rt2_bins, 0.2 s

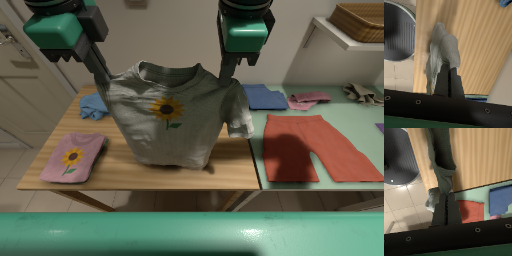R 396 -65 405, 15 0 -99, 99 0 15, 2. L 402 178 407, 15 0 -99, 99 0 15, 2. Base. Head 0 53. Camera 128 1 593, 60 0 -80, 0 -100 0

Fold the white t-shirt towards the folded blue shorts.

0 144 128 114 128 132 128 254 145 129 114 128 132 128 255 128 128 128 128 128
